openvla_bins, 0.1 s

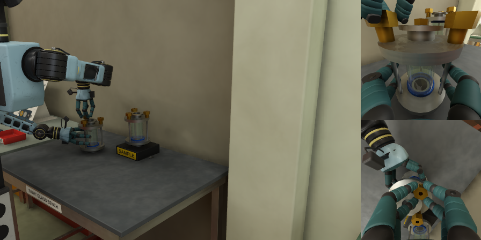R -470 -25 1749, 1 96 27, 26 -26 93, 9, tips 18 -13 131, 19 12 131, -19 13 131, -19 -13 131. L -455 83 1735, 97 12 20, 16 26 -95, 84, tips 19 50 132, 19 -51 132, -19 -51 132, -19 50 132. Base. Camera 617, 0 -96 -27

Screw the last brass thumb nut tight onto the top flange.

128 128 128 128 162 137 11 128 127 128 128 128 128 128 129 128 128 127 128 128 128 128 128 128 128 158 128 128 128 128 128 128 128 128 128 128 128 128 128 128 128
